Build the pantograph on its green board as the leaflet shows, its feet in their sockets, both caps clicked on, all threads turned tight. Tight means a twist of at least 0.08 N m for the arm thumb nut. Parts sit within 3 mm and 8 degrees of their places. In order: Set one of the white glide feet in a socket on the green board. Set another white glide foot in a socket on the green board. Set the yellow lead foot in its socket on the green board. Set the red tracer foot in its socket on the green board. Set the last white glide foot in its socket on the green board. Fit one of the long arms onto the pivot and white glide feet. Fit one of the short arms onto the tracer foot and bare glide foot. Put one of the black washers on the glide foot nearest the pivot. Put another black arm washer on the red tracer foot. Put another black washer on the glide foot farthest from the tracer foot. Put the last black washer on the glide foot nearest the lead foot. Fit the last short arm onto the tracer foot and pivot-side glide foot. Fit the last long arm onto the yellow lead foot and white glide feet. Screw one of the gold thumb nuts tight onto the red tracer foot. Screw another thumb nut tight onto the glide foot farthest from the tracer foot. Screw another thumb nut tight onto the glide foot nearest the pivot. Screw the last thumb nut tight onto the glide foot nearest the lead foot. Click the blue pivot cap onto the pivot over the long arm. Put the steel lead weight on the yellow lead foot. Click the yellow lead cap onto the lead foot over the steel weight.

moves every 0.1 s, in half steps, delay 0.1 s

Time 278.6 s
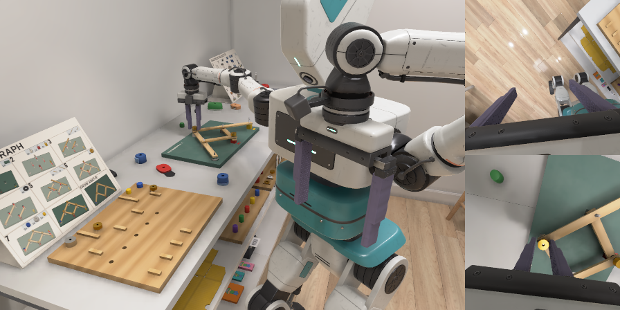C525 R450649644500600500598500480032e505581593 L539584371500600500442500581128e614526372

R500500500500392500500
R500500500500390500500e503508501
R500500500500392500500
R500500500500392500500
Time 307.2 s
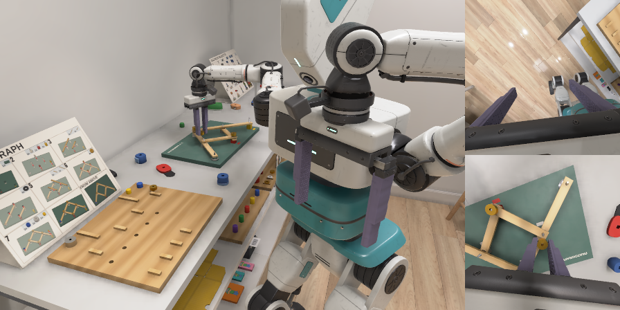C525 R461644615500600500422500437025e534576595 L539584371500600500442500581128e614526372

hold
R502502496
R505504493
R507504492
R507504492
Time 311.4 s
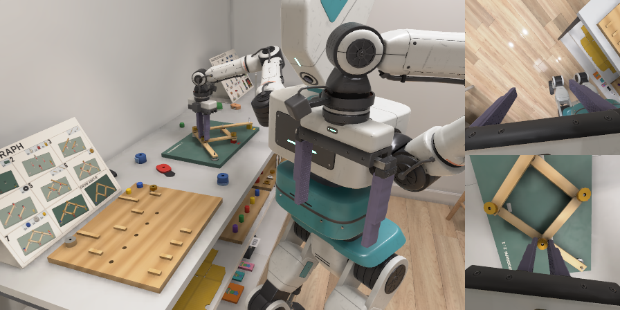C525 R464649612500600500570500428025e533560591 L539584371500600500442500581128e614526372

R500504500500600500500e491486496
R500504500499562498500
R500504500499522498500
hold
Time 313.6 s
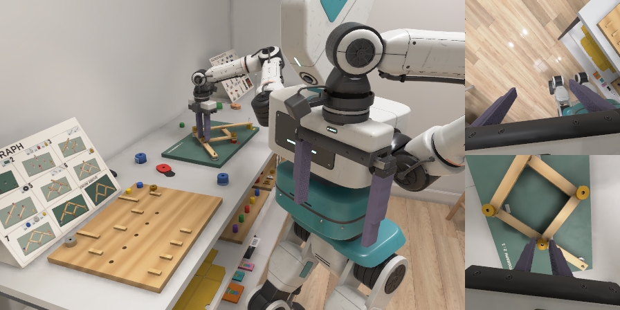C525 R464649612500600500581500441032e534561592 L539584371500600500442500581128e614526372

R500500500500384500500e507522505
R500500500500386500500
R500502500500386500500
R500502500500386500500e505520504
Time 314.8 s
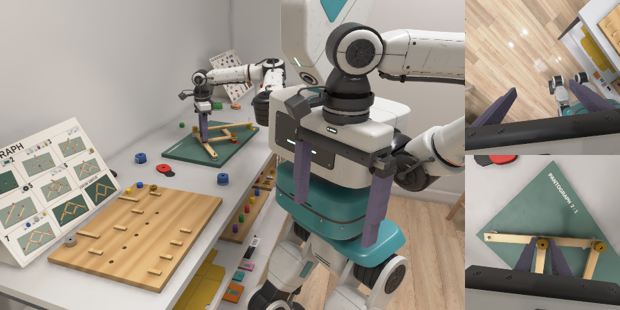C525 R464649612500600500459500591032e536573594 L539584371500600500442500581128e614526372

R500502500500386500500
R498502501500386500500e503512501
R500500500500386500500
R500500500499386498500e498508501
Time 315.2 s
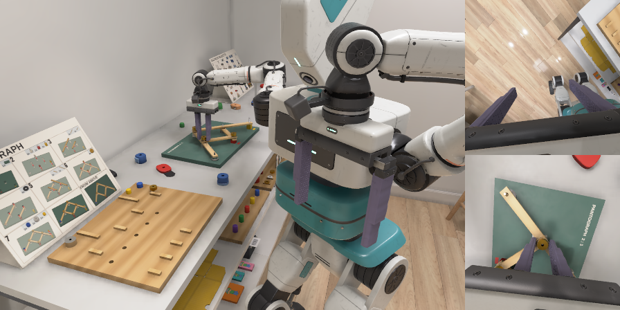C525 R464649612499600500404499527032e537575594 L539584371500600500442500581128e614526372

R500500500499384498500
R500500500500388500468e503512501
R500500500500424500500
R500500500500470500500
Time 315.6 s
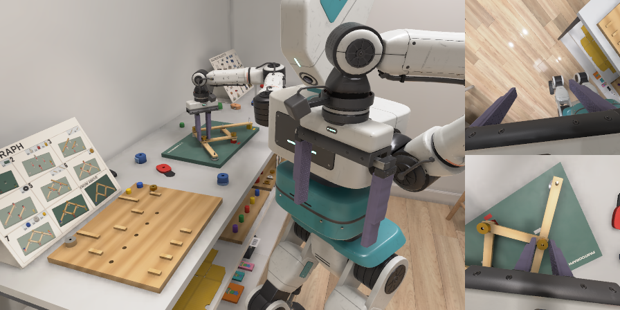C525 R464649612500600500415500448032e537577594 L539584371500600500442500581128e614526372

hold
hold
hold
R502500499500504500500
R502500499500538500500
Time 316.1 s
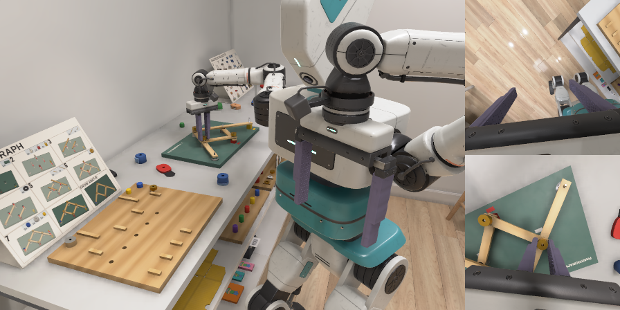C525 R464649612500600500418500443024e537577594 L539584371500600500442500581128e614526372

R500500500500580500500
R500500500500604500500e496494500
R500500500500608500500
R500500500500608500500e500498500
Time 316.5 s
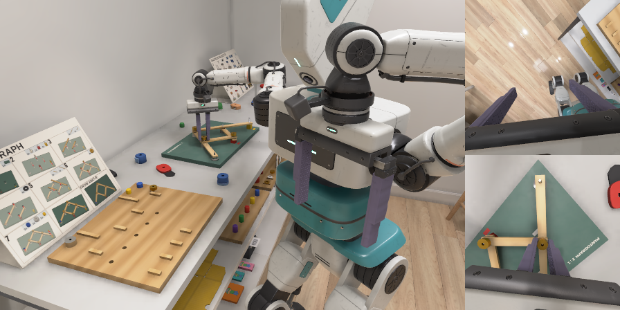C525 R464649612500600500401500490024e537576594 L539584371500600500442500581128e614526372

R500502500500610500500
R502502499500610500500
R502502499500608500500e499488498
R502502499497608499500
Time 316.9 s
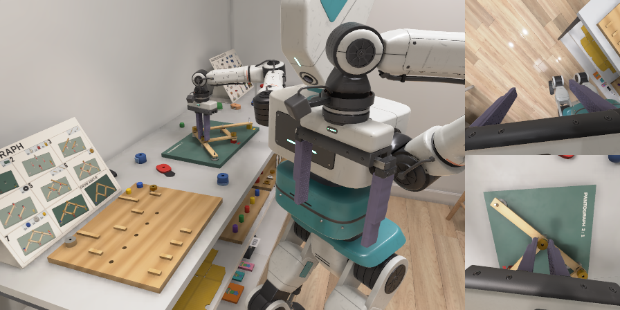C525 R464649612500600501425499566024e537574594 L539584371500600500442500581128e614526372

R500502500497610499500e497494499
R500502500500610500500
R502502499500608500500e497490499
R500502500500608500500
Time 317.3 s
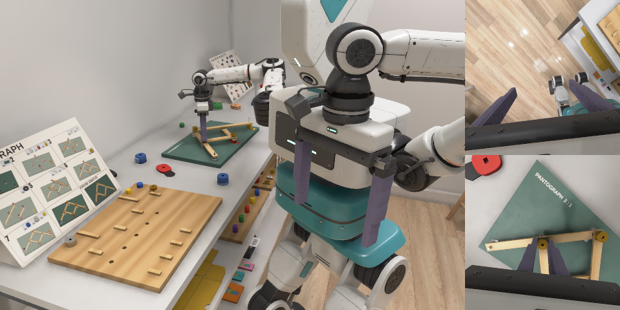C525 R464649612500600500498500600024e536572594 L539584371500600500442500581128e614526372

R500502500499610498500e495488499
R500502500499610498500
R500502500500610500500e496488498
R500502500500608500500
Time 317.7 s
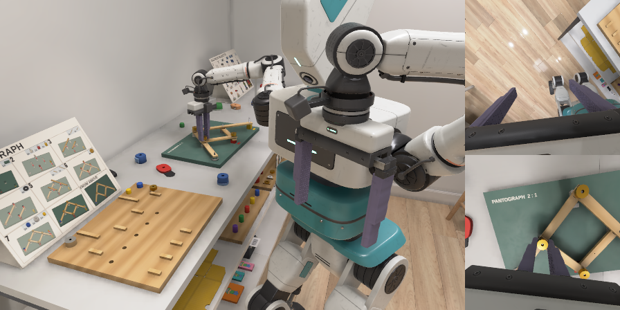C525 R464649612500600500573500569024e535569593 L539584371500600500442500581128e614526372

R500502500500608500500e496486498
R500502500500610500500
R500502500500610500500e494484497
R500502500500608500500
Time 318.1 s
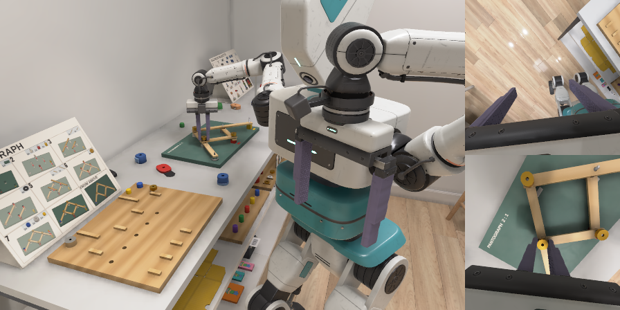C525 R464649612500600500600500493024e535565593 L539584371500600500442500581128e614526372

R500502500500608500500e491482496
R500502500499610498500
R502502499499610498500e491482496
R502502499500608500500
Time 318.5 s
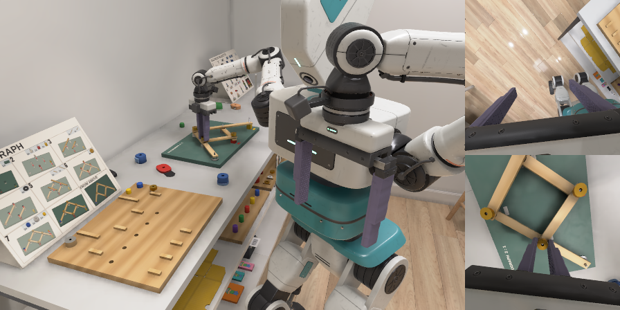C525 R464649612500600500562500422024e533561591 L539584371500600500442500581128e614526372

R502502499500606500500
R502502499499572498500e491488496
R500502500499528498500
hold
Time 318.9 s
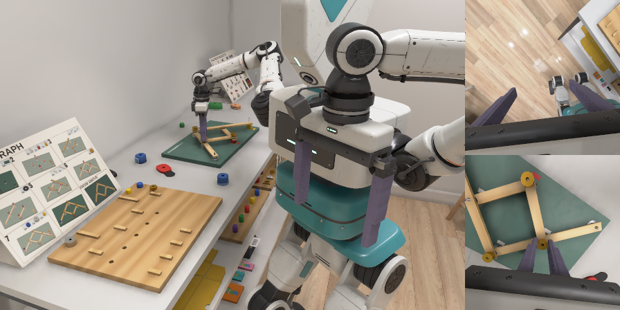C525 R464649612500600500496500400024e532557590 L539584371500600500442500581128e614526372

hold
R500502500500500500510
R500502500500500500508
hold
hold
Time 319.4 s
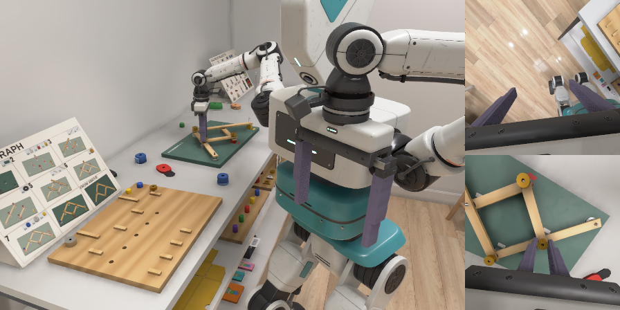C525 R464650612500600500493500400030e531557590 L539584371500600500442500581128e614526372

R500500500500496500500
R500498500500462500500
R500498500500418500500
R500500500500396500500e511524507
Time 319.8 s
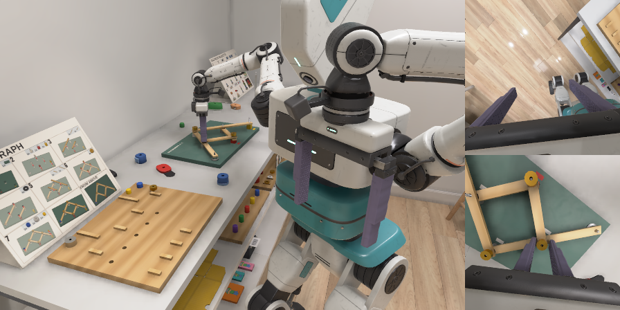C525 R464650612500600500513500401032e532558590 L539584371500600500442500581128e614526372

R500500500500392500500
R498500501500392500500e508524507
R498500501500392500500
R500500500500392500500
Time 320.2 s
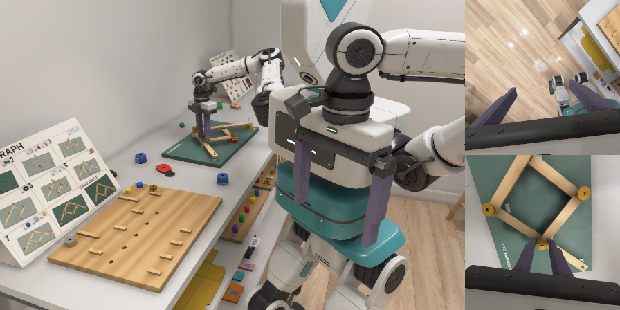C525 R464650612500600500581500442032e534563592 L539584371500600500442500581128e614526372

R500500500500392500500e509522504
R500500500500392500500
R500500500500392500500
R500500500500392500500e504514502
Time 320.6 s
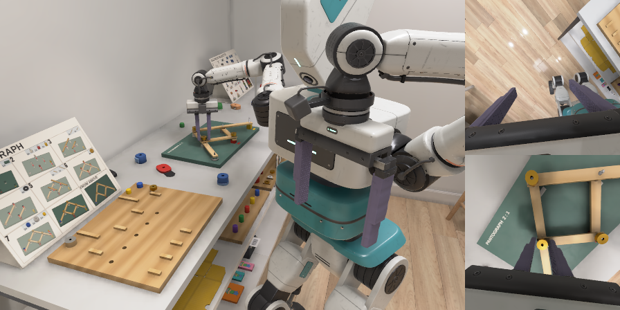C525 R464650612500600500598500520032e535567593 L539584371500600500442500581128e614526372

R500500500500392500500
R500500500500392500500e502516503
R500498500500392500500
R500500500500392500500e504514502
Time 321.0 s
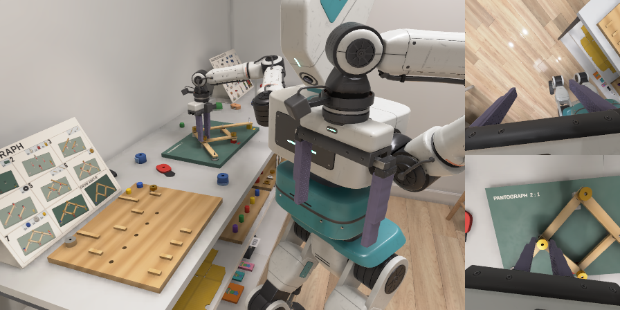C525 R464649612500600500552500586032e536570593 L539584371500600500442500581128e614526372

R500500500500392500500
R500500500500392500500e501512502
R500500500500392500500
R500500500500392500500e501512502
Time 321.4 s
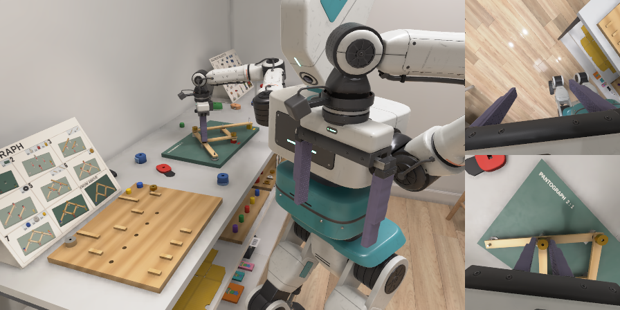C525 R464649612500600500473500596032e536572594 L539584371500600500442500581128e614526372

R500500500500392500500
R500500500500392500500e501514502
R500500500500392500500
R500500500499392498500
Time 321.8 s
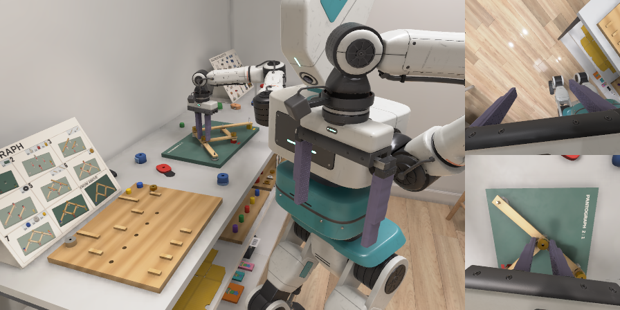C525 R464649612499600500411499545032e537575594 L539584371500600500442500581128e614526372

R500500500499392498500e498508501
R500500500500392500500
R500500500500392500500e503512501
R500500500500392500500
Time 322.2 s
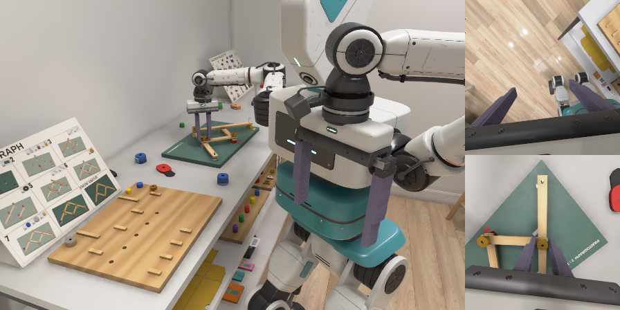C525 R464649612500600500406500466032e537576594 L539584371500600500442500581128e614526372

R500500500500396500468
R500500500500428500500
hold
R500500500
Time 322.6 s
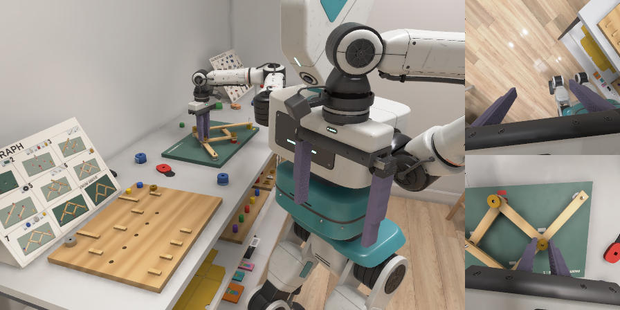C525 R464649612500600500444499417025e537577594 L539584371500600500442500581128e614526372

R500500500502502499500
R500500500502536499500e500502500
R500500500500582500500
R500500500500606500500e500500500
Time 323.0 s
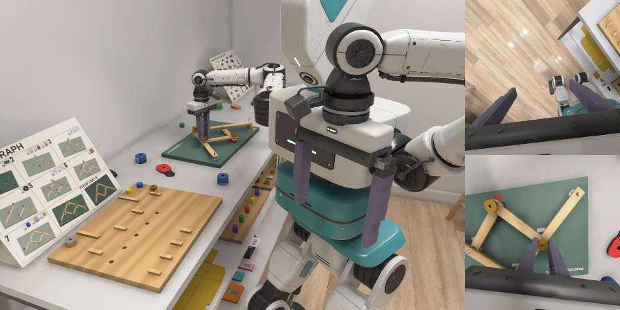C525 R464649612500600500429500430024e537577594 L539584371500600500442500581128e614526372

R500500500500608500500
R500500500500608500500
R501500502500610500500e503490498
R501500502500610500500
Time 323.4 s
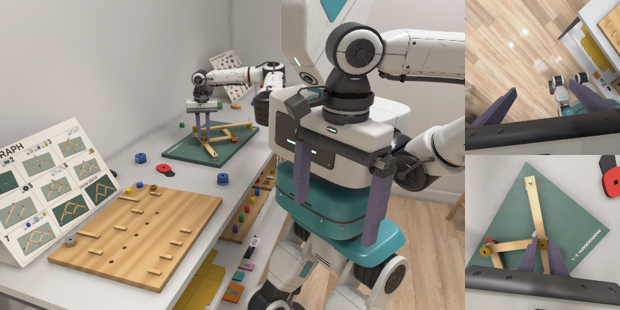C525 R464649612500600500400500504024e536576594 L539584371500600500442500581128e614526372

R503500501500610500500e502494499
R502500499500610500500
R502500499500608500500e502494499
R502500499500608500500
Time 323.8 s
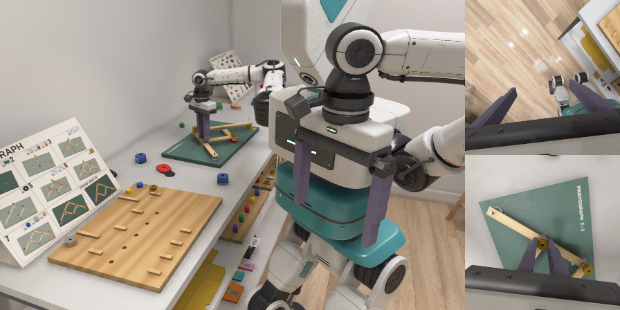C525 R464649612499600500436500577024e537574594 L539584371500600500442500581128e614526372

R502500499499610498500
R502500499499610498500e493490500
R500500500500608500500
R500500500500608500500
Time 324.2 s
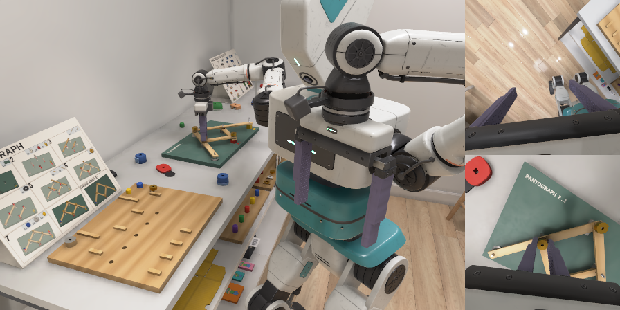C525 R464649612500600500514500599024e536572594 L539584371500600500442500581128e614526372

R500502500500610500500e497492499
R500502500500610500500
R500500500500610500500
R500500500499610498500e492484498
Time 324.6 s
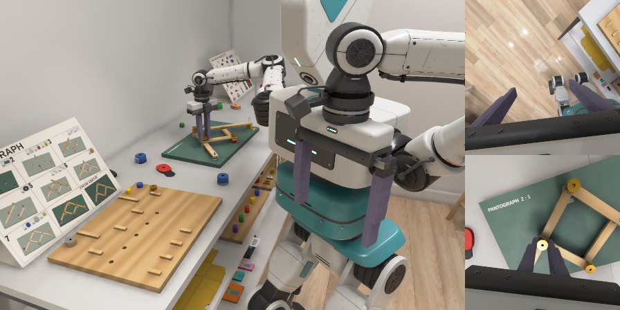C525 R464649612500600500582500557024e536569593 L539584371500600500442500581128e614526372

R500502500499608498500
R502502499500608500500e496486498
R502500499502610499500
R502500499500610500500e495482496
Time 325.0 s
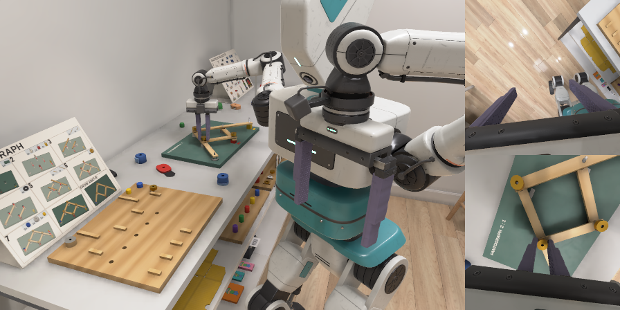C525 R464649612499600500597501478024e535566593 L539584371500600500442500581128e614526372

R500502500499608498500
R500502500499608498500e491484496
R502502499499610498500
R502502499500610500500
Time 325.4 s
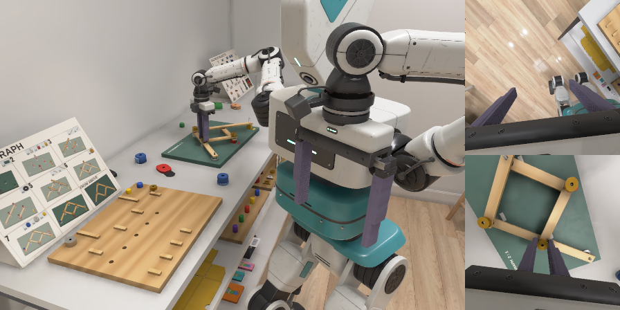C525 R464649612500600500549500413024e533562592 L539584371500600500442500581128e614526372

R502502499500606500500
R500500500499572498500
R500500500499528498500
hold
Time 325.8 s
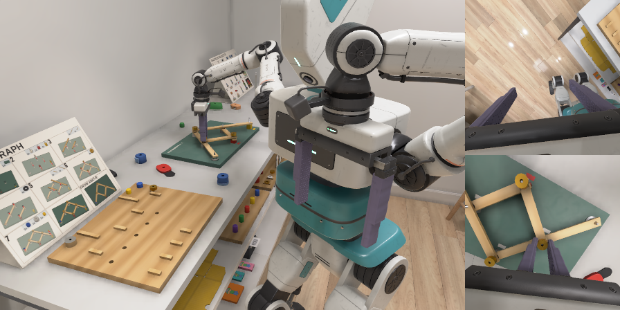C525 R464650612500600500488500401024e531556590 L539584371500600500442500581128e614526372

R500500500500500500500
R500500500500500500510
R500500500500500500508
hold
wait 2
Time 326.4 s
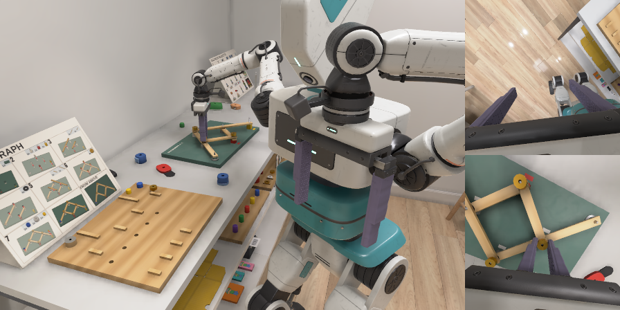C525 R464650612500600500488500401032e531556590 L539584371500600500442500581128e614526372

hold
R500500500500498500500
R500500500500464500500
R500500500500420500500e508520507
R500500500500396500500
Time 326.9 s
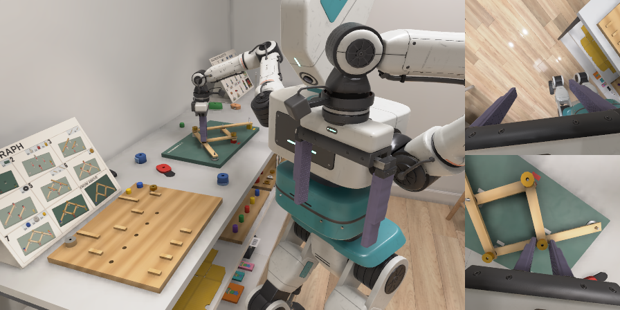C525 R464650612500600500508500400032e531557590 L539584371500600500442500581128e614526372

R500500500500392500500e511524507
R500500500500392500500
R500500500500392500500e506522506
R500500500500392500500
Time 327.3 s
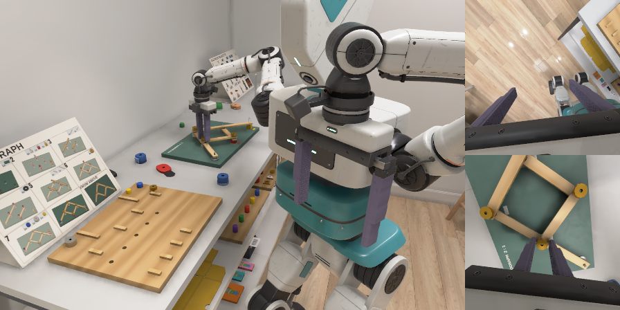C525 R464650612500600500578500437032e533562592 L539584371500600500442500581128e614526372

R500500500500392500500e507522505
R500500500500392500500
R498500501500392500500
R500500500500392500500e506518503
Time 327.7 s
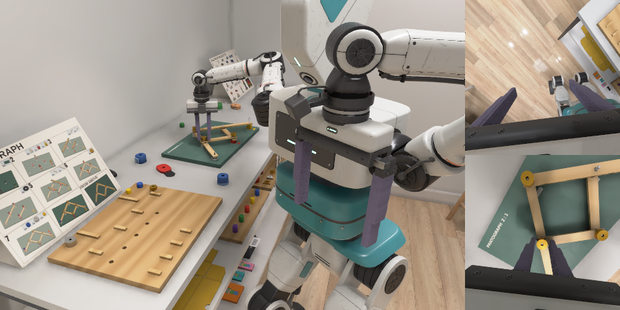C525 R464650612500600500599500514032e535566593 L539584371500600500442500581128e614526372

R500500500501392502500
R500500500501392502500
R500500500500392500500e504514502
R500500500500392500500
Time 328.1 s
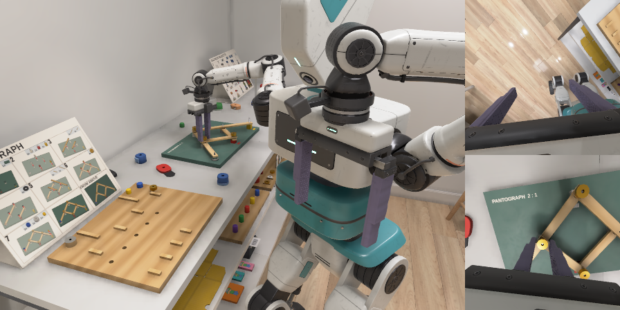C525 R464650612500600500557500582032e536569593 L539584371500600500442500581128e614526372

R500500500500392500500e499514503
R500500500500392500500
R500500500500392500500e501514502
R500500500500392500500
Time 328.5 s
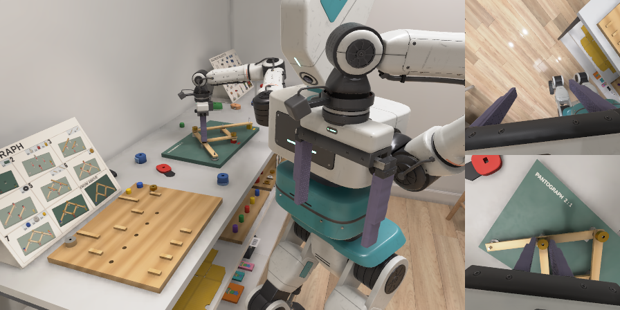C525 R464649612500600500478500598032e536572594 L539584371500600500442500581128e614526372

R500500500500392500500
R500498500500392500500e501512502
R500500500500392500500
R500500500500392500500
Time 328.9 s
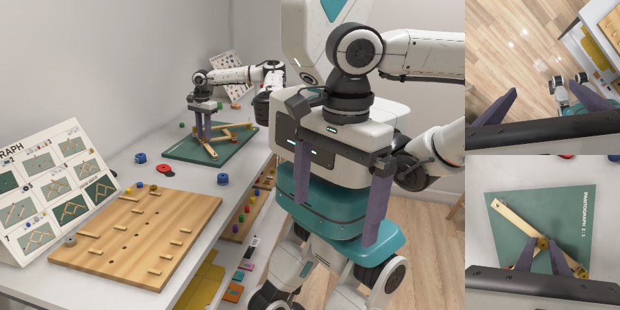C525 R464649612499600500414500550032e537574594 L539584371500600500442500581128e614526372

R500500500500392500500e497510502
R500500500500392500500
R500500500500392500500e498508501
R500500500502392499500
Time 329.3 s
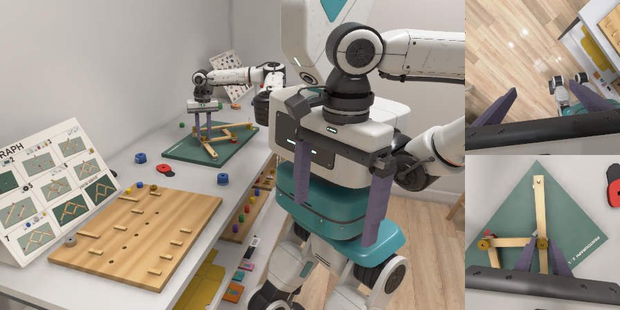C525 R464649612500600500404500471032e537576594 L539584371500600500442500581128e614526372

R500500500502394499468e498506501
R500500500500428500500
R500500500500472500500
hold
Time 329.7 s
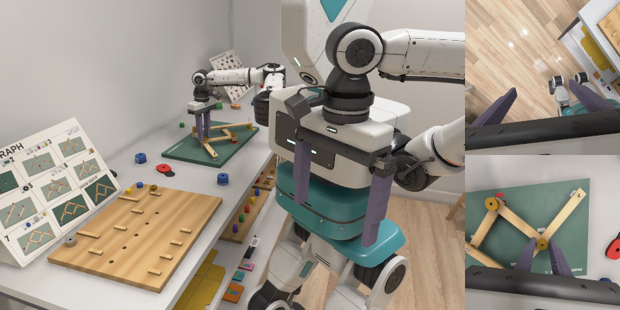C525 R464649612500600500439500420032e537578594 L539584371500600500442500581128e614526372

R500500500500500500500
hold
R500500500500504500500
R500500500500538500500
R500500500500580500500e500498500
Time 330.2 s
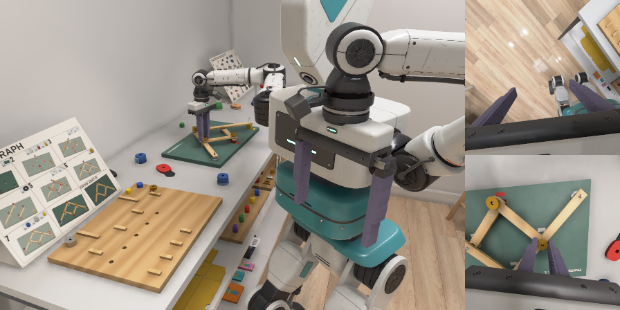C525 R464649612500600500439500421024e537577594 L539584371500600500442500581128e614526372

R500500500500602500500
R500500500500608500500e502496499
R500500500500610500500
R500500500500610500500
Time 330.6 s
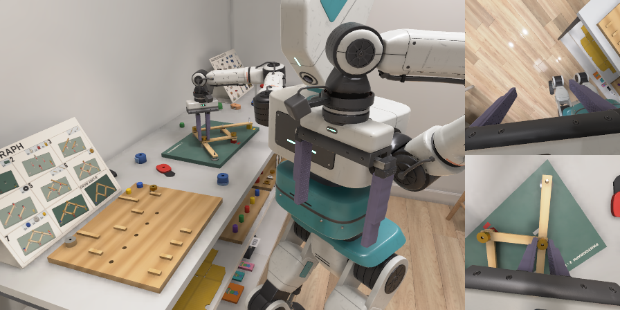C525 R464649612500600500402500479024e537576594 L539584371500600500442500581128e614526372

R500500500500610500500e502494499
R502500499500610500500
R502500499500608500500
R502500499500608500500e497492499
